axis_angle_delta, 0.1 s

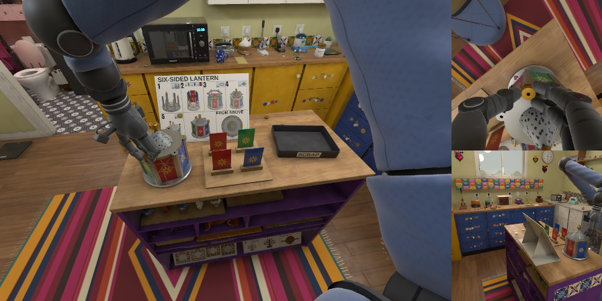R 571 156 167, 10 -5 -99, 67 74 4, 15, tips 0 -20 176, 15 18 178, -15 18 178. Camera 138 -17 554, 72 -13 -68, -18 -98 0

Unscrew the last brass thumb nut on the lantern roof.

position: 0.1 -0.1 0.0; rotation: -0.10 0.04 0.99 22.1; gripper: 0.0; thumb: 0.0 1.2 -0.5; index: 0.0 -0.9 -0.4; middle: 0.0 -0.9 -0.4
